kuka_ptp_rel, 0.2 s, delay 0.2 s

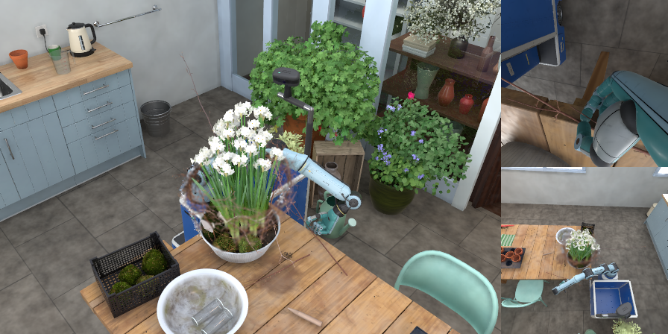R joints -113 51 8 59 -25 104 -33, 103 625 782, 84 -53 -10, -10 2 -99, 0, tips 21 45 128, 23 63 131, 8 53 75, -12 51 67, -26 49 61. Camera 1386 1599 2360, -54 -58 -61, -73 69 0

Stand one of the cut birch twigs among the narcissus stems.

GRIP(15.2)
SET_thumb({thumb_x -1.0, thumb_y -6.9, thumb_z 0.9})
SET_index({index_x -0.9, index_y 6.6, index_z -1.1})
SET_middle({middle_x 0.0, middle_y -2.4, middle_z 1.7})
SET_ring({ring_x 0.1, ring_y -1.2, ring_z 1.3})
SET_little({little_x 0.2, little_y -0.5, little_z 3.8})
